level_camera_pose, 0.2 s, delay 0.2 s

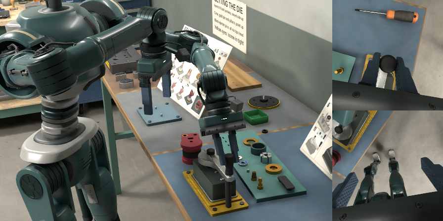R -52 503 1259, 0 100 0, -38 0 -93, 110. L 124 671 1237, 14 89 -44, -96 0 -30, 26. Base. Camera 832, -2 39 92, 100 6 0
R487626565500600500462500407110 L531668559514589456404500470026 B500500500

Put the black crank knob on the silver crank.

L531669559514589456404500470000
